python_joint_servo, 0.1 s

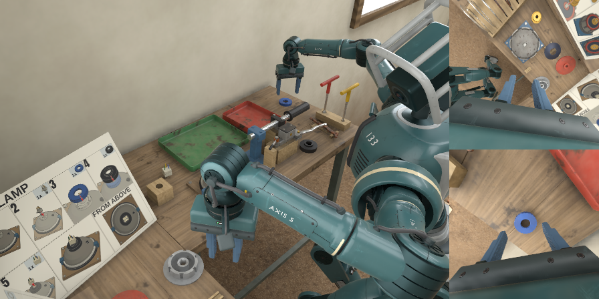R joints 110 67 -122 62 -77 82 -130, 474 -570 62, 0 0 -100, 85 52 0, 73. L joints 8 116 9 94 117 -103 -73, 342 487 283, 1 0 -100, 98 18 1, 34. Torso joints 277. Base. Camera 168 910 874, 30 -74 -61, -93 -38 0
right.servo_j([1.912, 1.168, -2.123, 1.074, -1.336, 1.430, -2.270])
right.gripper.move(0.073)
left.servo_j([0.133, 2.022, 0.152, 1.637, 2.048, -1.805, -1.266])
left.gripper.move(0.034)
torso.move(0.277)
base.move(0.000, 0.000, 0.000)

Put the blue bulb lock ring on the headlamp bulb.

right.servo_j([1.903, 1.166, -2.123, 1.072, -1.335, 1.421, -2.270])
left.servo_j([0.132, 2.023, 0.153, 1.637, 2.048, -1.805, -1.266])
